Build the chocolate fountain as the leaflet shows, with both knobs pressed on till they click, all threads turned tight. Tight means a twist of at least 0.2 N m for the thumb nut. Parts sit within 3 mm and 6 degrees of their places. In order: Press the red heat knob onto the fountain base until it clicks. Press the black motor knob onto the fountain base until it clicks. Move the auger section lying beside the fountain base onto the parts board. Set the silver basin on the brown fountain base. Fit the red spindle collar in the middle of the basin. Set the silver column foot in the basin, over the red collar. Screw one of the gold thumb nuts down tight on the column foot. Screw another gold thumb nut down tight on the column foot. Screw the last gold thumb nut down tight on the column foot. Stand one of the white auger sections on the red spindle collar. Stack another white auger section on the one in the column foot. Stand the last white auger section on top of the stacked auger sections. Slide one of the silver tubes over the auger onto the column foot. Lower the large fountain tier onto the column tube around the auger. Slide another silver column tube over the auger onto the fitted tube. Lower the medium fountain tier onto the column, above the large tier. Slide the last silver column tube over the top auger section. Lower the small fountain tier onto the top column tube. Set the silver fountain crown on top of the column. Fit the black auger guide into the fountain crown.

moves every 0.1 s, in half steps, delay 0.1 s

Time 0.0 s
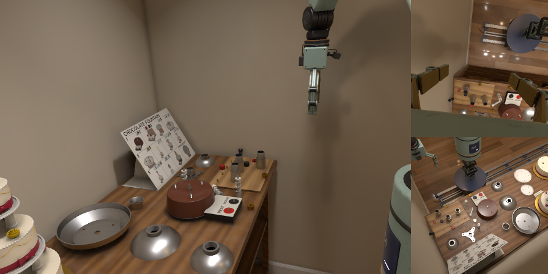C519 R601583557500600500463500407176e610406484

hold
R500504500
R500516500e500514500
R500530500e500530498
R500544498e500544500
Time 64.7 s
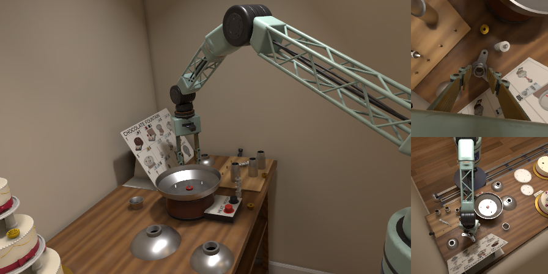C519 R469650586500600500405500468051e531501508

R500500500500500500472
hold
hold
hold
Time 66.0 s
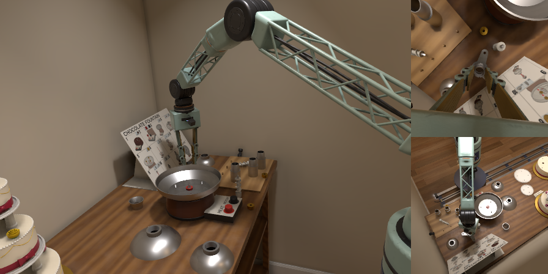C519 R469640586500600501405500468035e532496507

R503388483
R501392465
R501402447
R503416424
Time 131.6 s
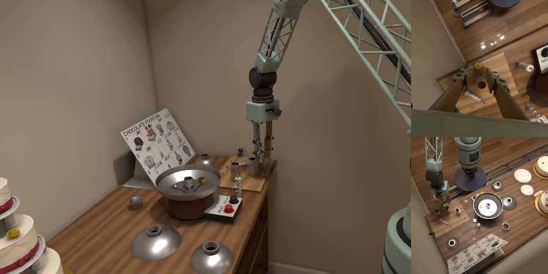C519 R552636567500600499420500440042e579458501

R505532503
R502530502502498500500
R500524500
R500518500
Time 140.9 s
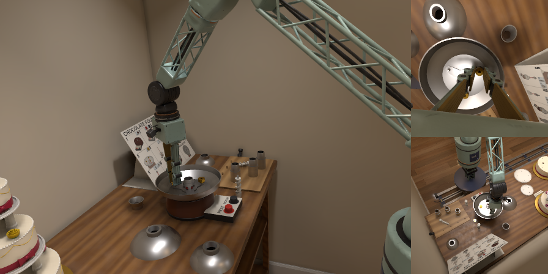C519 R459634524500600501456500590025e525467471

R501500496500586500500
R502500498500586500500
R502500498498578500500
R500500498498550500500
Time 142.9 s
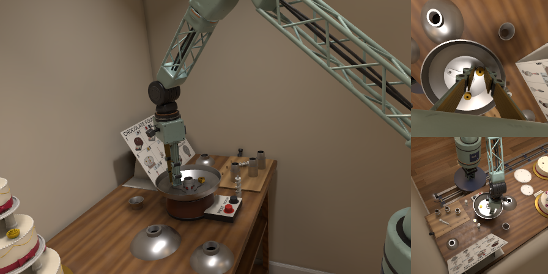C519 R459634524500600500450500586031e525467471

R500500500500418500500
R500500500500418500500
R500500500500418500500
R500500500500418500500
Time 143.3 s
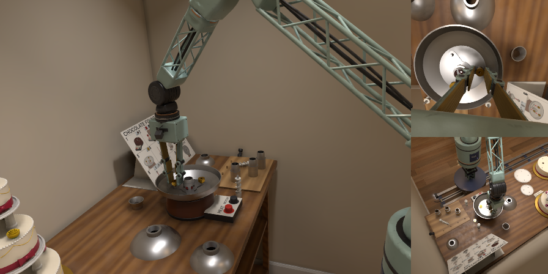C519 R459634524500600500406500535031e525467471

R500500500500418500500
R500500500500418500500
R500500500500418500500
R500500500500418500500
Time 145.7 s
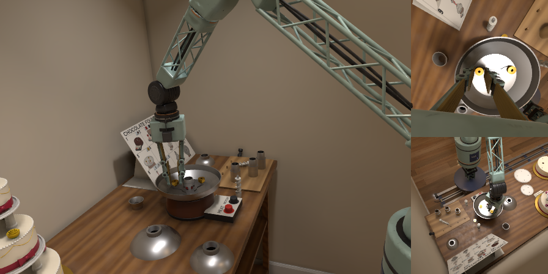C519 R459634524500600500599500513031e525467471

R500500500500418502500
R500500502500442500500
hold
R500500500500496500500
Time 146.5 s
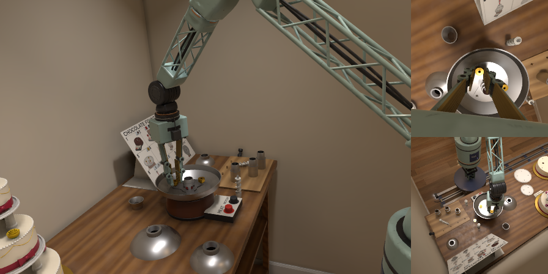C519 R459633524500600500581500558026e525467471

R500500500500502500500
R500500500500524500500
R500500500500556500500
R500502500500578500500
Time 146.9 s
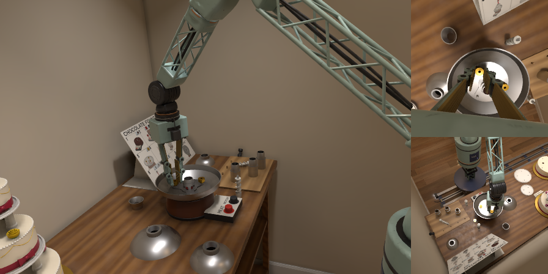C519 R459634524500600500588500548025e525467471

R500502500500582500500
R500502500500582500500
R500502500500582500500
R500502500500582500500
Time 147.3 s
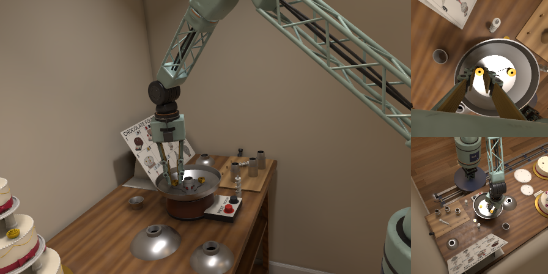C519 R458634524500600500599500490025e525467471

R502502500500582500500
R502502500500582500500
R502502500500582500500
R502502500500582500500
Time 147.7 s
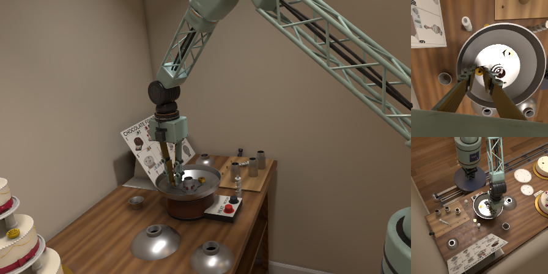C519 R458634524500600500581500441025e525467471

R502502500500582500500
R502502500500582500500
R502500500500582500500
R502500500500582500500
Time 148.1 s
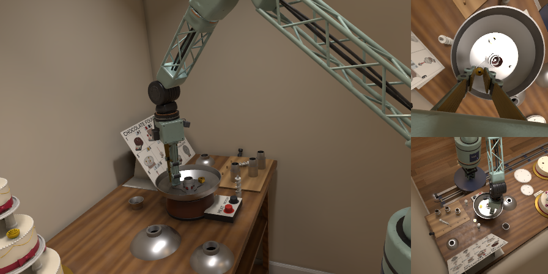C519 R458634524500600500526500403025e525467471

R504500499500582500500
R504502497500582500500
R504502497500584500500
R502502498498582498500
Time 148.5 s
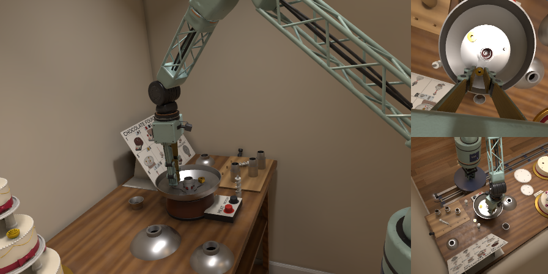C519 R458634524499600501473500404025e525467471

R502502498498582498500
R504502497498582498500
R504502497500582500500
R502502498498582500500
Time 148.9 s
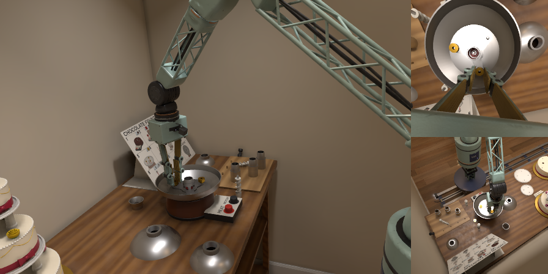C519 R458634525500600500423500436025e525467471

R502502498498582500500
R502502498498582500500
R501502496500582500500
R501500496500582500500
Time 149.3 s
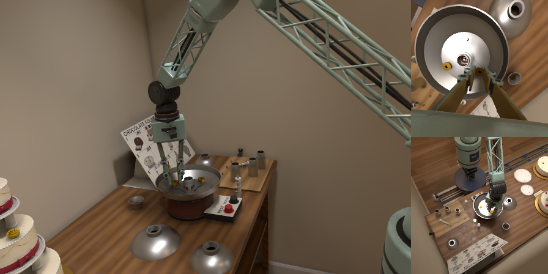C519 R458634525500600500400500491025e525467472

R501500496498582500500
R502500498498582500500
R502500498498582500500
R499500496500582500500
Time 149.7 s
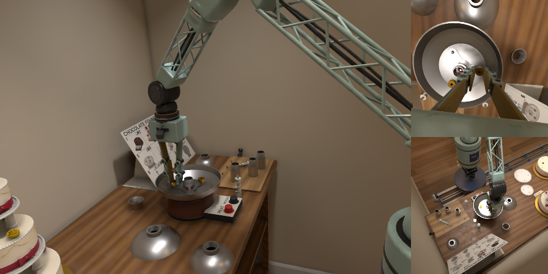C519 R459634525500600500413500549025e525467472

R499500496500582500500
R499502496500582500500
R500502498498582502500
R500502498498582502500
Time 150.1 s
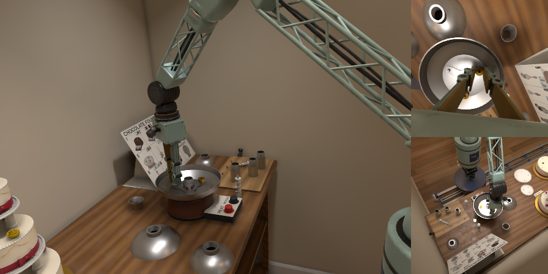C519 R459634524500600500464500593025e525467472

R500502498500582500500
R500502498500582500500
R500502498500578500500
R500500498500552500500
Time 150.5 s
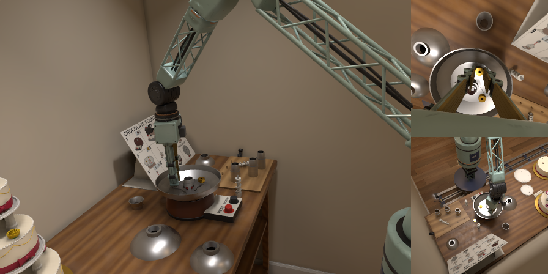C519 R459634524500600500523500597025e525467471

R500500498500520500500
hold
hold
R500500498498500498510
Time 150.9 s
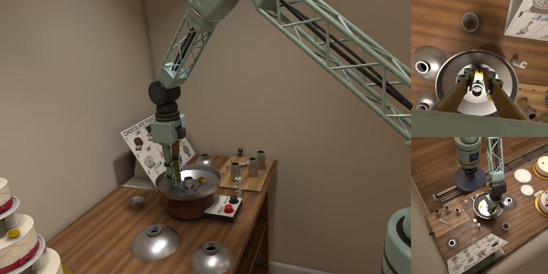C519 R459634524499600501538499592025e525467471

R500500498498500498506
hold
hold
R500500502500496500500
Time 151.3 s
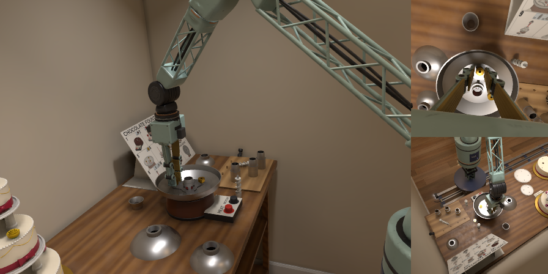C519 R459634524500600500538500592032e525467471

R500500502500468500500
R500500500500438500500
R500500500500422500500
R500500500500418502500
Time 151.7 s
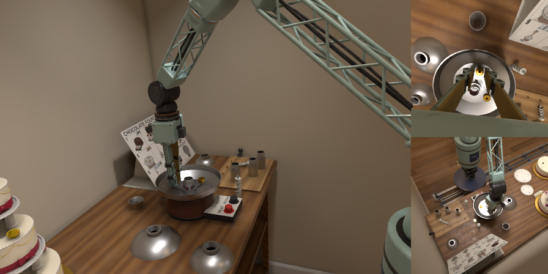C519 R459634524500600500517500599032e525467472

R500500500500416500500
R500500500500418500500
R498500500500418500500
R500500500500418500500
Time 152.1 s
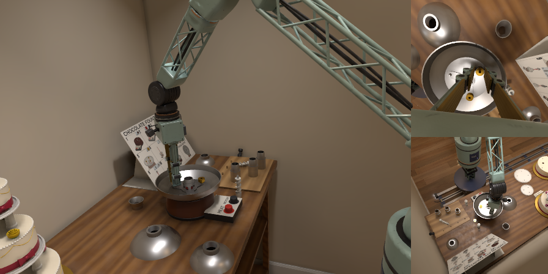C519 R459634524500600500458500591032e525467471

R500500500500418500500
R500500500500418500500
R500500500500418500500
R500500500500418500500
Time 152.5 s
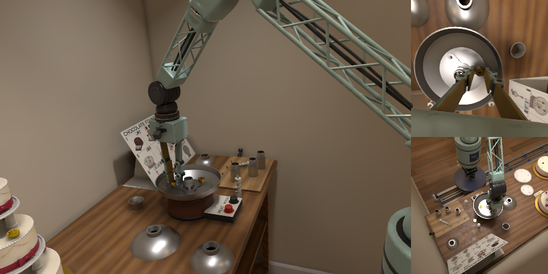C519 R459634524500600500414500550032e525467471

R500502500500418500500
R500500500500418500500
R500500500500418500500
R500500500500418500500
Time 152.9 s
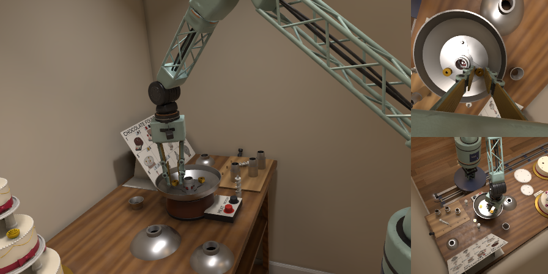C519 R459634524500600500401500485032e525467471

R500500500500418500500
R500500500500418500500
R500500500500418500500
R500500500500418500500
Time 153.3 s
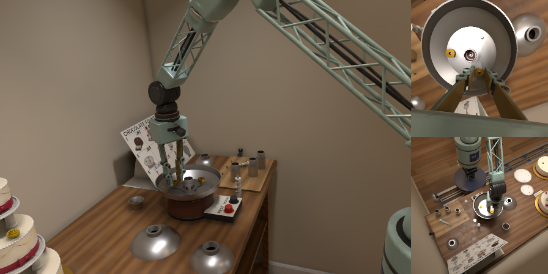C519 R459634524500600500422500437032e525467472

R500500500500418500500
R500500500500418500500
R500500500500418500500
R500500500500418500500
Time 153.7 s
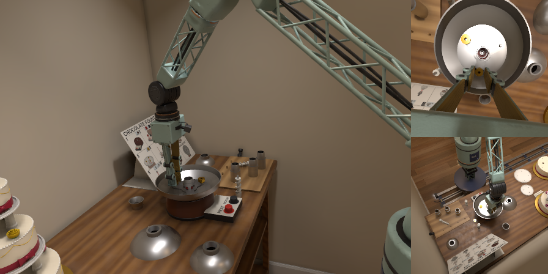C519 R458634524500600500472500404032e525467472

R500500500500418500500
R500500500500418500500
R500500500500418500500
R500500500500418500500
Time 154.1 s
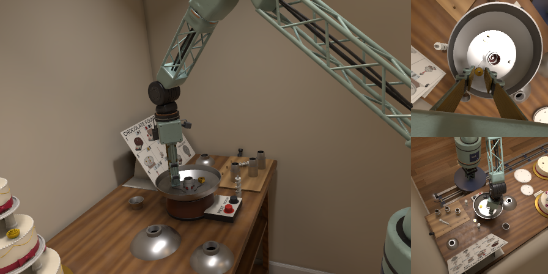C519 R458634524500600500539500408032e525467472

R500500500500418500500
R500500500500418500500
R500500500500418502500
R500500500500418500500
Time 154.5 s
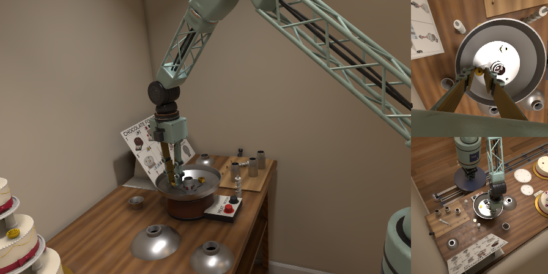C519 R459634524500600500580500440032e525467472

R502500500500418500500
R500500500500418500500
R500500500500418500500
R500500500500418500500
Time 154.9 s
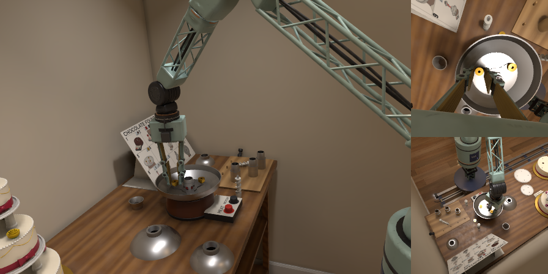C519 R459634524500600500600500496032e525467472

R500502500500418500500
R500500500500426500500
R500500500500456500500
R500500500500484500500
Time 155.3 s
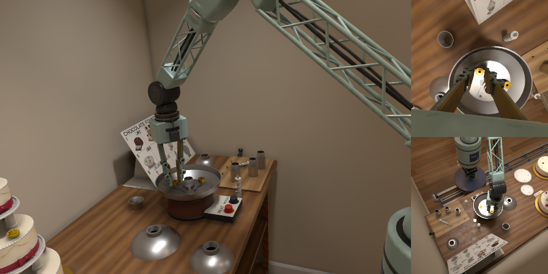C519 R459634524500600500585500552032e525467472

hold
R500500500500502500482
hold
hold
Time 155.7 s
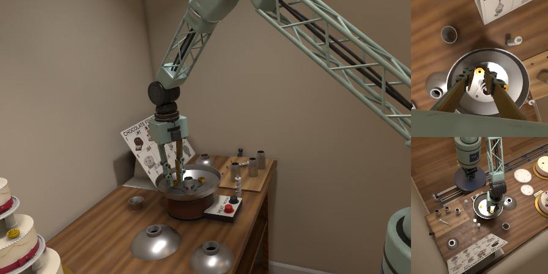C519 R459634524500600500582500558031e525467471

hold
hold
hold
R500500500500506500500
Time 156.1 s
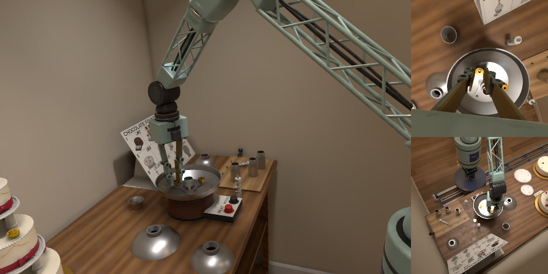C519 R459634524500600500582500558025e525467472

R500500500500536500500
R500500500500566500500
R500500500500580500500
R500500500500582500500
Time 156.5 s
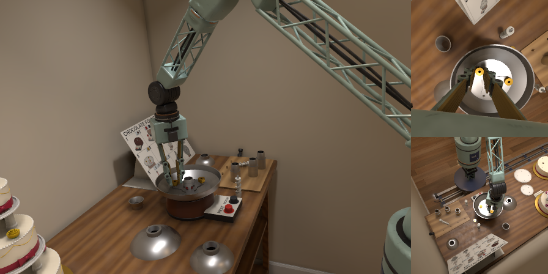C519 R458634524500600500596500529025e525467471

R500500500500582500500
R500500500500582500500
R500500500500582500500
R502500500500582500500
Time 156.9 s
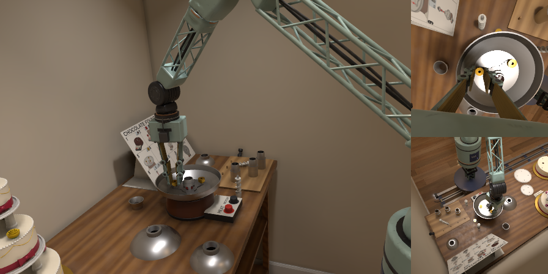C519 R458634524500600500593500462025e525467472

R502500500500582500500
R502500500500582500500
R502500500500582500500
R502500500500582500500
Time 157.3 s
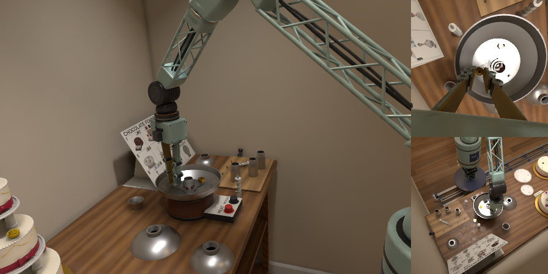C519 R458634524500600500561500421025e525467472

R504500499500584500500
R504500499500582500500
R504500499500582500500
R504500497500582498500
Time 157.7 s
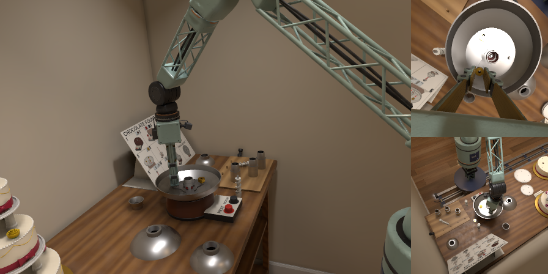C519 R458634524499600500505500400025e525467472

R504500497500582498500
R504500497498582498500
R504500497498582500500
R504500497500582498500
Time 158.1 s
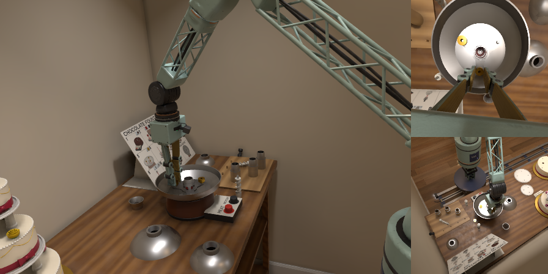C519 R458634525499600500441500420025e525467472

R504500497500582500500
R504500497498582500500
R504500497498582500500
R501500496498582498500
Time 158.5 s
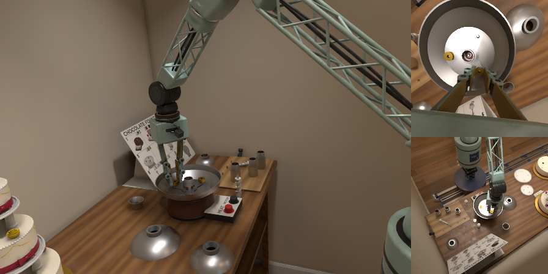C519 R458634525499600501405500468025e525467471

R501500496498582500500
R501500496498582500500
R501500496498582500500
R501500496498582500500
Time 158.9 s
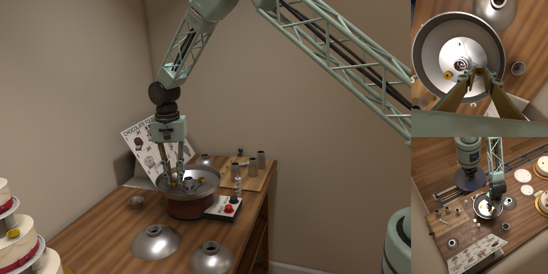C519 R458634525500600501404500527025e525467471

R501500496498582500500
R499500496498582500500
R499500496498582500500
R499500496498582500500
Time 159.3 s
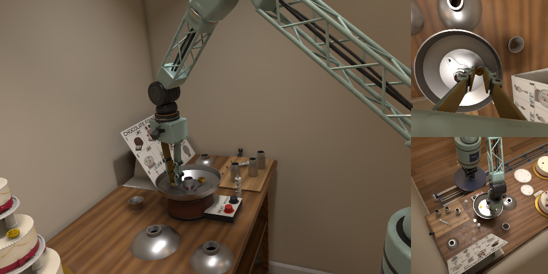C519 R459634525500600501431500572025e525467471

R499500496498582500500
R500500498498582500500
R500500498498582502500
R500500498498582502500
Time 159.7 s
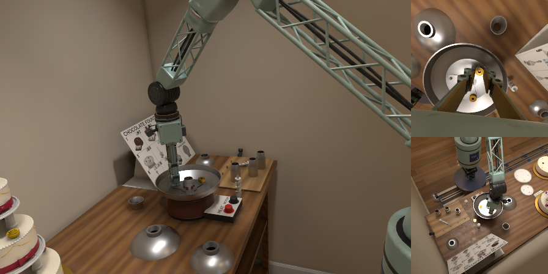C519 R459634524500600501491499600025e525467471

R498500498498582500500
R498500498498570498500
R498500498498540500500
R500500498500512502500
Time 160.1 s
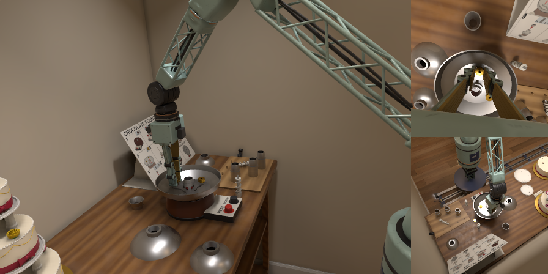C519 R459634524501600500538500593025e525468472

hold
hold
R500500498500498500510
R500500498500498500506
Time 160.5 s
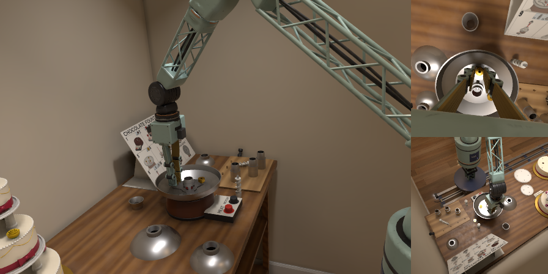C519 R459634524500600500538500592025e525467471

hold
hold
hold
hold
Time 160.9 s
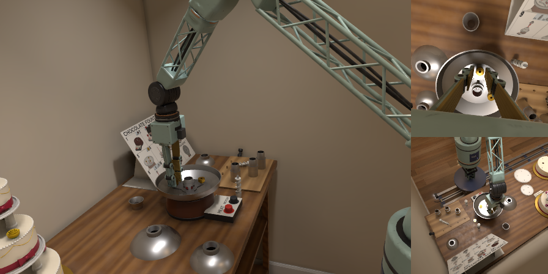C519 R459634524500600500538500593036e525467471

hold
hold
R500500500500488500500
R500500500500458500500
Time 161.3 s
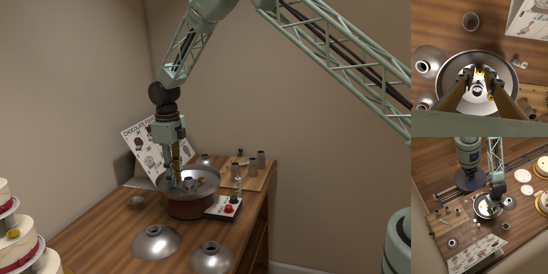C519 R459634524500600500535500594032e525467471

R500500500500430500500
R500500500500418500500
R500500500500418500500
R500500500500418500500
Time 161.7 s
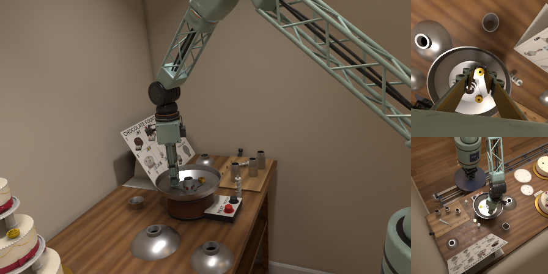C519 R459634524500600500488500599032e525467471

R500500500500418500500
R500500500500418500500
R500500500500418500500
R500500500500418500500
